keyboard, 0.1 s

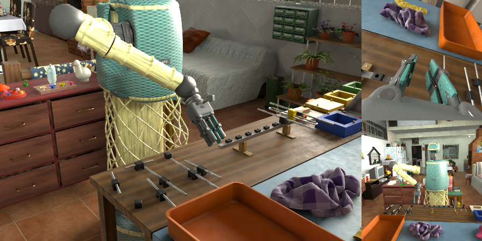R 123 583 1303, 47 64 -61, -79 0 -61, 31. Base. Camera 706, 0 37 93, 100 0 0

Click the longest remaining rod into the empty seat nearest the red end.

> a16 f5 s14
